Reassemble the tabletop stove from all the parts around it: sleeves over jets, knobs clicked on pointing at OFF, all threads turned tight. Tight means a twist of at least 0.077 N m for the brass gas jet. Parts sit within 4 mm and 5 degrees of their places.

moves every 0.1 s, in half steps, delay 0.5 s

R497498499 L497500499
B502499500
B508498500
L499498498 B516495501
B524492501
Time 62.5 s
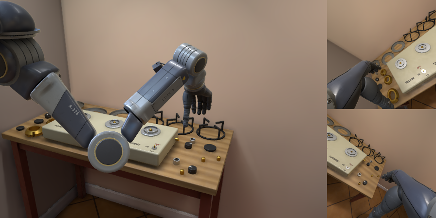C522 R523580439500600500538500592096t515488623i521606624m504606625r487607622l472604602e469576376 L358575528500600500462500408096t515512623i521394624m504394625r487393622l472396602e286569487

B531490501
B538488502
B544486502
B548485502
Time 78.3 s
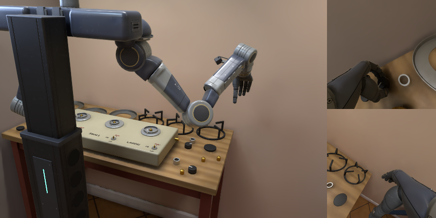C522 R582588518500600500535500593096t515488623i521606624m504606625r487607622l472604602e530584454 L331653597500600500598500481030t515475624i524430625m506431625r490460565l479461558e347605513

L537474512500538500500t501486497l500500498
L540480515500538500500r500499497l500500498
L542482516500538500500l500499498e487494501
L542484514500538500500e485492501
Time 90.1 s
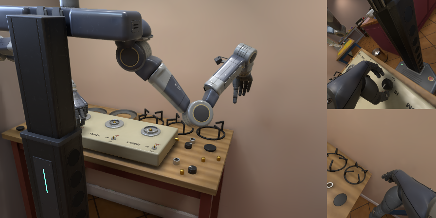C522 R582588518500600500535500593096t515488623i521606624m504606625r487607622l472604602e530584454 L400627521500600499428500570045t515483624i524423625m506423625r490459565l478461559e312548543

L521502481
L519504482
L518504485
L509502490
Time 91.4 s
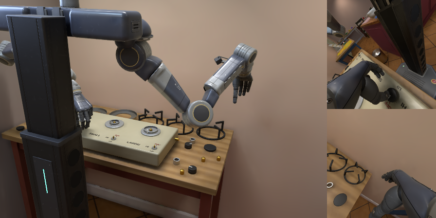C522 R582588518500600500535500593096t515488623i521606624m504606625r487607622l472604602e530584454 L407627516500600499428500570045t515483624i524423625m506423625r490459566l478461559e317554549

L496524501
L496528501
L496532501t501498501
L494536502t500497501
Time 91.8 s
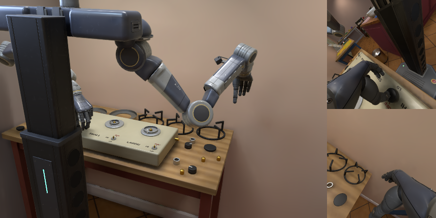C522 R582588518500600500535500593096t515488623i521606624m504606625r487607622l472604602e530584454 L407628516499600500428500570046t515484624i524423625m506423625r490459566l478461559e318555549

L496500501497500497500t500496501
R496498501 Lt501495501
Lt501499501
hold
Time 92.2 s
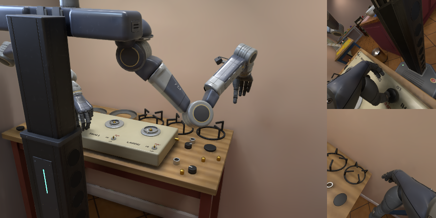C522 R582589518500600500535500593096t515488623i521606624m504606625r487607622l472604602e530584454 L407629516498600501428498569047t515485624i524423625m506423625r490459566l478461559e318556550

L497502497t500501500
hold
Rm500499500
Ri498500500m500485500r500492501l500499501
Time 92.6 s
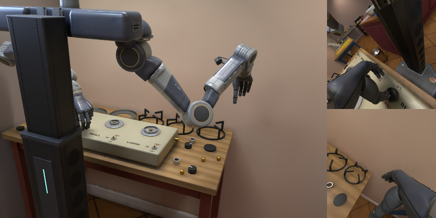C522 R582589519500600500535500593096t515488623i521606624m504606625r487607622l472604602e530584454 L407628516498600500428498569044t515483625i524423625m506423625r490459566l478461559e318555550

Ri496500500m500453485r500462496l502480507 Lt501500500
Ri495500500m501444465r502437471l505448498
Rm502457453r502445450l507437471 Lt502500500
Ri498500500m502481463r502472451l505457452
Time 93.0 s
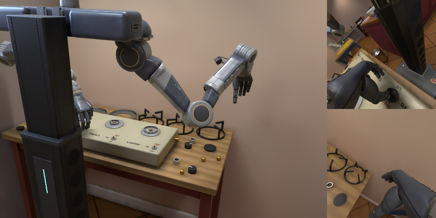C522 R582589518500600500535500593096t515488623i521606624m504606625r487607622l472604602e530584454 L407628516499600500428499569045t514483625i524423625m506423625r490459566l478461559e318555549

Rr501495472
Rl500500481
Rr500501497
Rr500500498e504492488 L497502499499500498500
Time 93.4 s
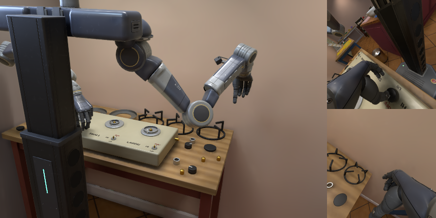C522 R582589518500600500535500593081t515488623i518606624m504562612r487568617l474582609e530584454 L407628516499600500428500569045t514483624i524423625m506423625r490459566l478461559e318555549

Re508476465 Lt502500500
Re510464449
Re514456446
R497498499e512452446 Lt502500500
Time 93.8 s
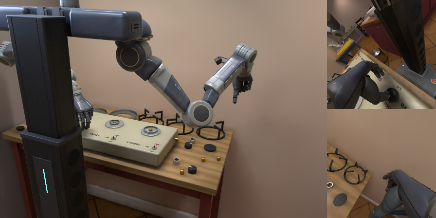C522 R582589518500600500535500593072t515488623i516605624m506543575r490540568l478539561e530584454 L407628516499600500428500569045t514483624i524423625m506423625r490459566l478461559e318555549

Re511448451
Re510444453
Re511436455
Re508434459
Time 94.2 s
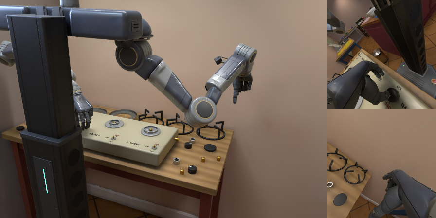C522 R582589518500600500535500594072t515488623i516605624m506543575r490540566l478538560e531580448 L407628516500600499428500569045t515483624i524423625m506423625r490459566l478461559e318555549

Re509428467
Re506428470 Lt502500501
Re504446481
R497498499
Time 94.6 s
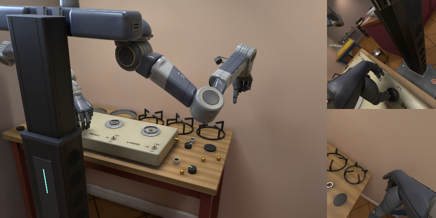C522 R582589518500600500535500594072t515488623i516605624m506543575r490540566l478538560e534569437 L407628516500600499428500569045t515483624i524423625m506423625r490459566l478461559e318555549

hold
hold
hold
R489518489500490500500t500506502i499494502 L495486508500504500500t501493500i500507500m500506500
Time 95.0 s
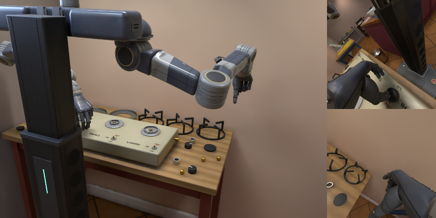C522 R582589518500600500535500593072t515488623i516605624m506543575r490540566l478538560e536553429 L407628516500600499428500569045t515483624i524423625m506423625r490459566l478461559e318555549

R483538479500478500500t500512501i499489501 L490472525503508501500t500488500i500512500m500512500
R478554470500470500500i500488501e480536486 L480474555503512503500t499498499i500502500m500503500
R477560468500464500500t500511500i500489500e478536487 L472482579503514503500t500493498i500503499m500503499r500500499
R476562466500462500500t500510500i500489500e479538491 L468488589503516501500t500497500i500503500m500503500r500501500
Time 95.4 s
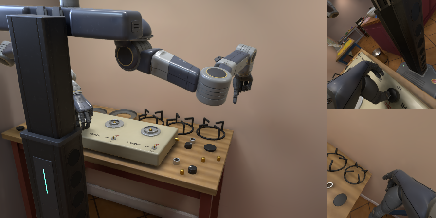C522 R582589518500600500535500593072t515488623i516605624m506543575r490540566l478538560e536550428 L407628516500600500428500569045t515483625i524423625m506423625r490459566l478461559e318555549

R475562467500462500500t500513500i500488500e481536494 L465492593503516501500t500495500i500504500m500503500
R475562467500462500500t500512500i500488500e482534498 L462496591505516502500t500492498i499506499m500505499r500500498l501500498
R475562469500462500500t500511500i500488500e485530501 L462496591505514502500t499499500i500502500m500502500r499500500l501500500
R477564468500462500500t500510500i500488500e488528502 L461496590503514503500t500497500i500502500m500502500
